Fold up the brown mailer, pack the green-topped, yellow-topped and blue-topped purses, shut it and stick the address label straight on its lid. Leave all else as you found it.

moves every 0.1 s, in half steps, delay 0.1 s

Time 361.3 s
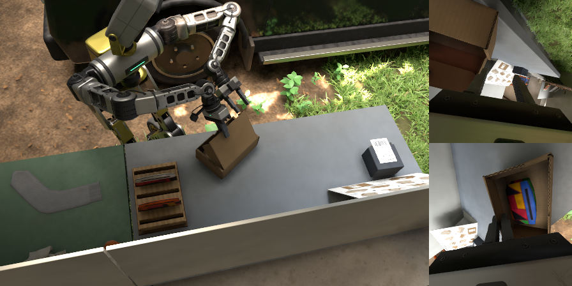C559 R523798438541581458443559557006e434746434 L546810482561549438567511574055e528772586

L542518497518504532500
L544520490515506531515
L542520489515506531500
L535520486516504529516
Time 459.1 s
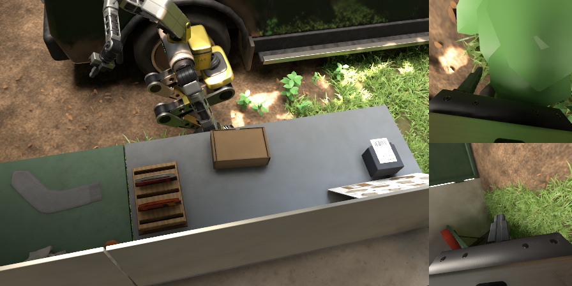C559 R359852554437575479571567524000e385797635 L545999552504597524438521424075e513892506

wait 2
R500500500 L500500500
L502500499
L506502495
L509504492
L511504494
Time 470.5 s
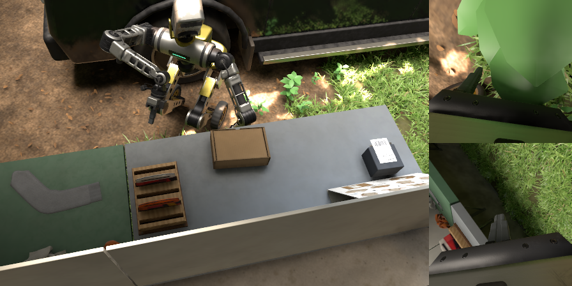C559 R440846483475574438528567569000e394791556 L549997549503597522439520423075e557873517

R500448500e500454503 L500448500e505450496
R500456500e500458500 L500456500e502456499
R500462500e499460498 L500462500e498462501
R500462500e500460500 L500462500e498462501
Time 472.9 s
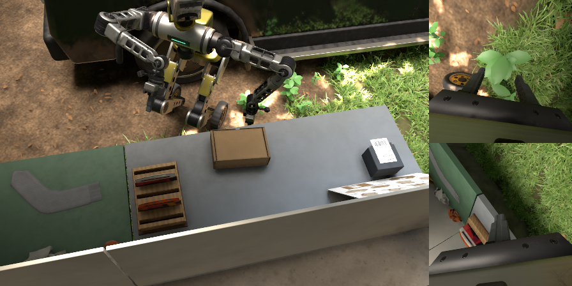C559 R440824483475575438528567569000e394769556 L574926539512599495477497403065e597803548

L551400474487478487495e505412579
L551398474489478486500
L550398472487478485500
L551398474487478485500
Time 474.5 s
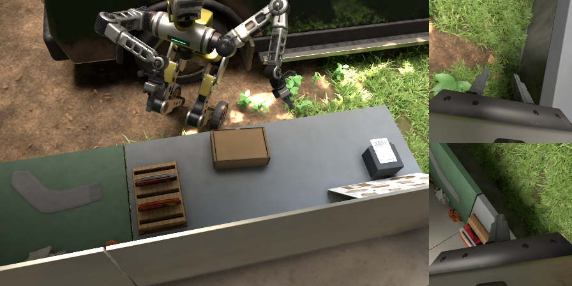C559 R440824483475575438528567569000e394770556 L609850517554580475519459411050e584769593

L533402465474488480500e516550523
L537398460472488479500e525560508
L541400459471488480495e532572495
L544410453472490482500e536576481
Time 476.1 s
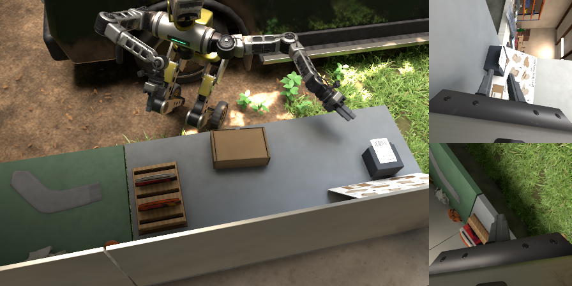C559 R440824483475575438528567569000e394770556 L665809467575525438506405469030e600804566

hold
L502500496
L499502498499500498500
hold
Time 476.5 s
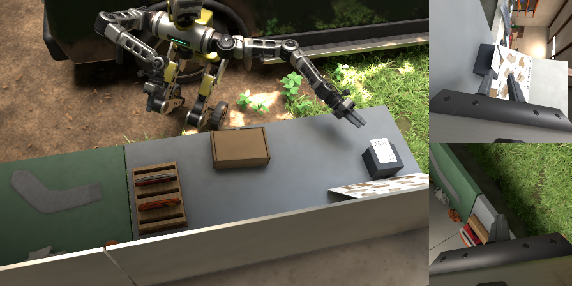C559 R440824483475574438528567569000e394769556 L670809463574521436505404474030e600805563

hold
L513516484
L527534470497500500500
L530542465
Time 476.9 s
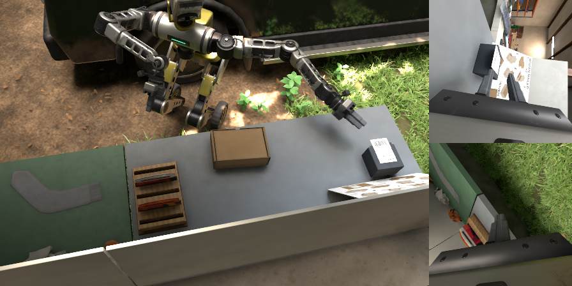C559 R440824484475574438528567569000e394769556 L672810462574520436504403474030e600805562

L530538467
L527526473
L523514478
L522504482
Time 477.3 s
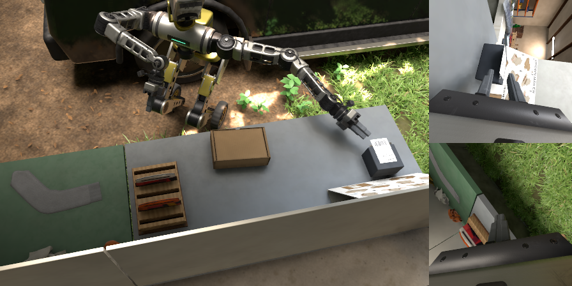C559 R440824483475575438528567569000e394769556 L679818454574519436504403475030e598807548

L520502481
L520502481
L517502483
L511500491
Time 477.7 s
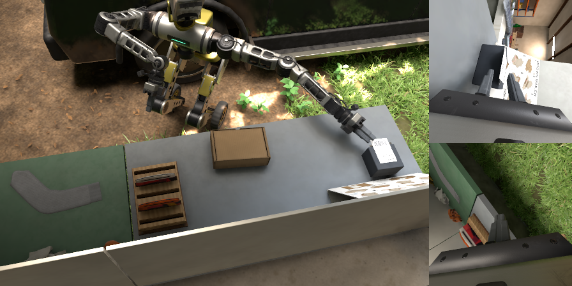C559 R440824483475575438528567569000e394769556 L683819450574520436504403475030e593809537

hold
hold
hold
L500500497497500500470
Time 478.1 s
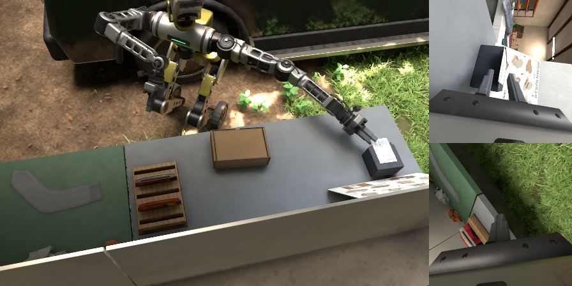C559 R440824483475575438528567569000e394769556 L684819449574520436504403475030e593809536

hold
L500502500500500500500
hold
hold
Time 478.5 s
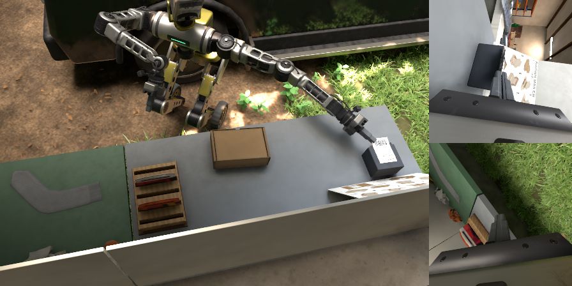C559 R440824484475574438528567569000e394769556 L684818449574517435504402478000e592809535

hold
L499494508
L499480514
L498466523
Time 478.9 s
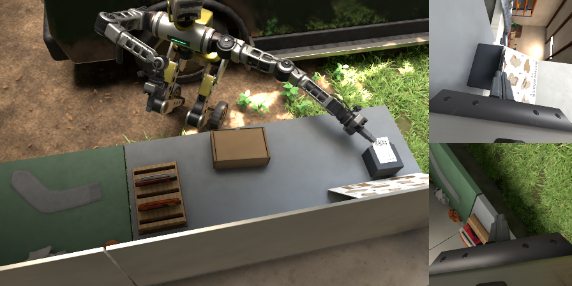C559 R440824483475575438528567569000e394769556 L684817449574518435504403477000e593809536

L496462527504500502500
L493460529510500502500
L494450536513500503500
L493442542518500503500
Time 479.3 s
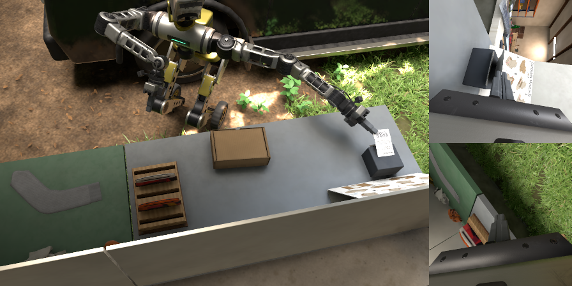C559 R440824483475575438528567569000e394769556 L683807456574523437505404471000e597806546

L491438546521500503500
L491434549524500504500
L494438546523500502500
L496466527514500501500
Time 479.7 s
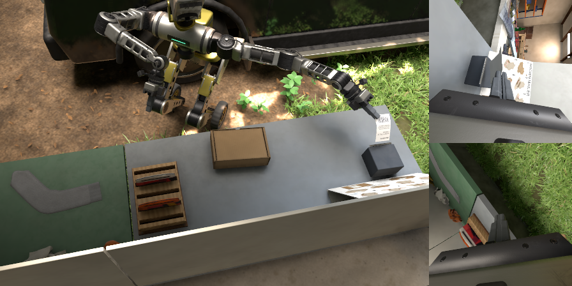C559 R440824483475575438528567569000e394769556 L681793467573535441508411455000e597805547

L499490508
hold
hold
hold
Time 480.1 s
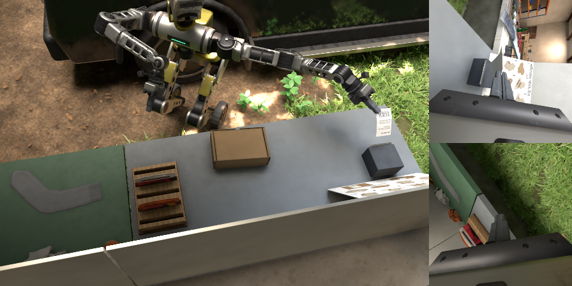C559 R440824483475575438528567569000e394769556 L681791468573537442508412454000e597804546

R500498500
R500496500
R500492500e500492500 L500502500e501496502
R500488500e500488500 Le502492509
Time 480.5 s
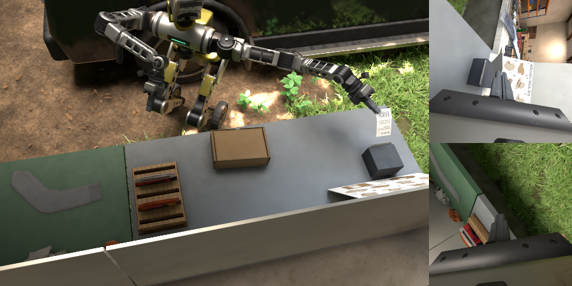C559 R440823483475575438528567569000e394769556 L681792468573537442508412454000e597804547

R500484500e499484498 Le503486513
R500482500e499482498 Le504482515
R500480500e500478500 Le506478516
R500478500e500476500 Le504476517
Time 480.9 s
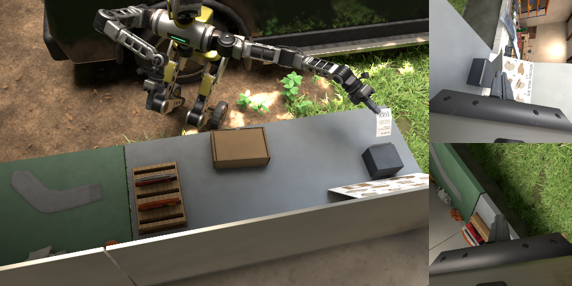C559 R440819483475575438528567569000e394765556 L681792468573537442508412454000e598801550

R500474500e500472500 Le504474517
R500470500e500470500 Le504472517
R500468500e500468500 Le503470516
R500464500e500464500 Le504468515
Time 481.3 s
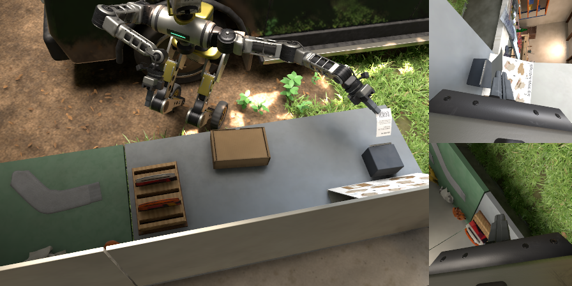C559 R440814483475575438528567569000e394760556 L681792468573536442508412454000e599796553

R500462500e500462500 Le503466516
R500462500e500462500 Le503464513
R500460500e500462500 L500502500e502466512
R500458500e500460500 Le502466509
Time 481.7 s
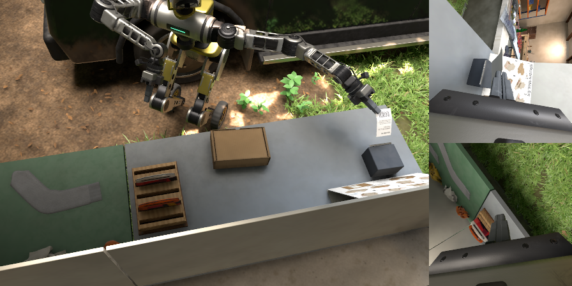C559 R440805483475575438528567569000e394752556 L681792468573537442508412454000e599789556

R500456500e500458500 Le502464509
R500456500e500456500 Le502460509
R500456500e500456500 Le501460507
R500454500e500456500 Le501460504
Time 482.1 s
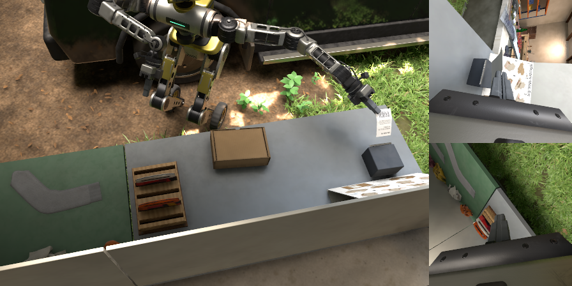C559 R440796483475575438528567569000e394743556 L681792468573536442508412454000e600781558

R500454500e500456500 Le501460504
R500454500e501456502 L501500502501500502500e500462503
R500456500e501458502 Le500464500
R500460500e500460500 Le500466500
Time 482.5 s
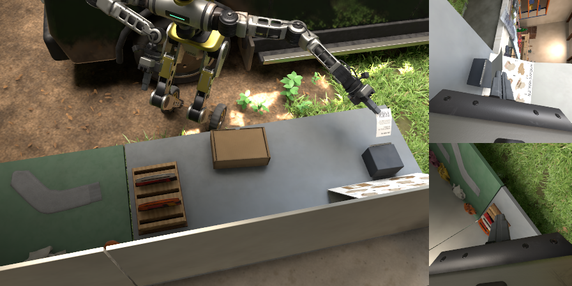C559 R440786483475575438528567569000e394733556 L681792468573537442508412454000e600773559

R500460500e500460500 Le500466500
R500462500e500462500 Le499466498
R500462500e500462500 Le500468497
R500460500e500462500 Le499468496
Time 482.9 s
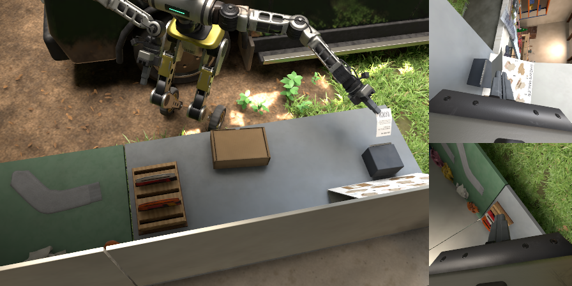C559 R440776484475575438528567569000e394723557 L681792468573537442508412454000e600764558

R500462500e502462499 Le499470496
R500464500e502462499 Le498470494
R500466500e502462499 Le499470493
R500466500e500462497 Le499472493
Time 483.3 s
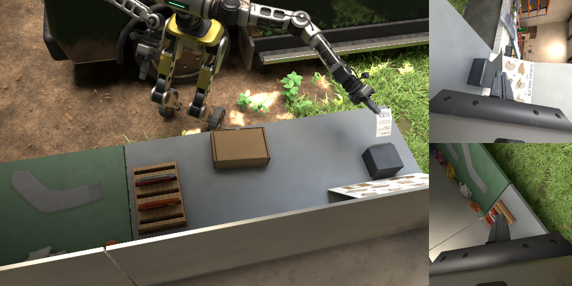C559 R440769483475575438528567569000e394716557 L681792468573537442508412454000e600759557

R500468500e500462497 Le498470491
R500472500e500466497 Le498474491
R500476500e502472499 Le498480494
R500476500e500476500 Le498484494
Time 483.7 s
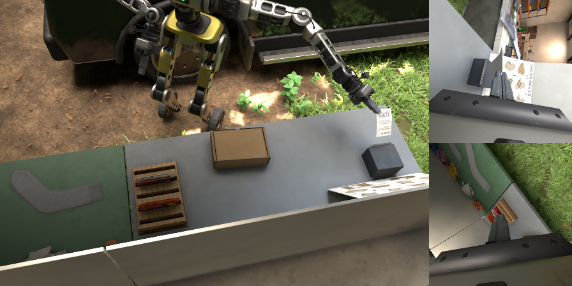C559 R440762483475575438528567569000e394708556 L681792468573537442508412454000e599753555

R500478500e500480500 L500498500e499486496
R500482500e500484500 Le499488496
R500486500e500486500 Le499492498
R500488500e500488500
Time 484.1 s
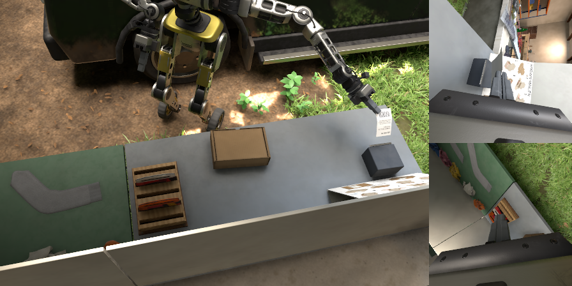C559 R440758484475575438528567569000e394703556 L681791468573537442508412453000e599749554

hold
R500498500
hold
hold
L452500492502502499500
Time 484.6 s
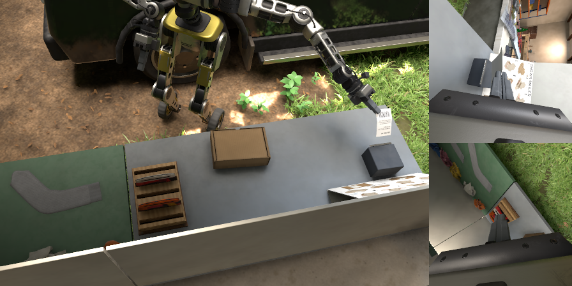C559 R440757484475575438528567569000e394702556 L681792468573537442508412453000e599749554

L408498485503502497500
L391492484503502497500
L392494482504504499500
L392498482504504499500
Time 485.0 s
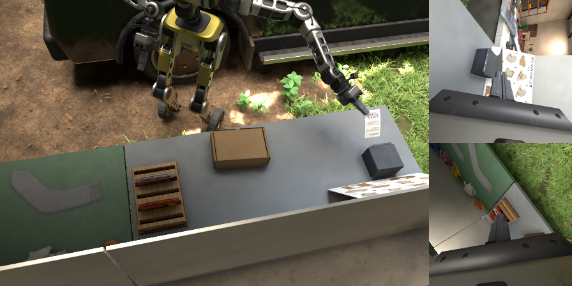C559 R440757484475575438528567569000e394702556 L665791465572537442507413452000e600751562

L392498482504502499500
L392496482506502498500e499502496
L391496481506504498500
L390498482
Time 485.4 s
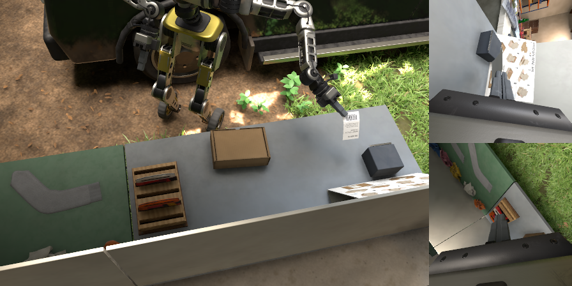C559 R440757483475575438528567569000e394702556 L639790461572539442504415448000e600751563

L391498484504502499500
L392498482506504498500
L391498481e491492448
L390498482504502499500e489488442
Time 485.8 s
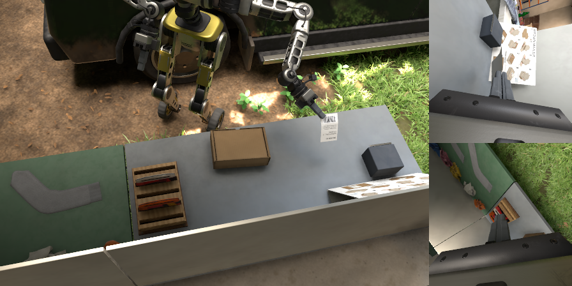C559 R440757484475575438528567569000e394702556 L615790458571540441501416445000e599748554

L392496482506502498500e484480433
L394500484506502498500e478474425
L392502482504504499500
L392504482504504499500
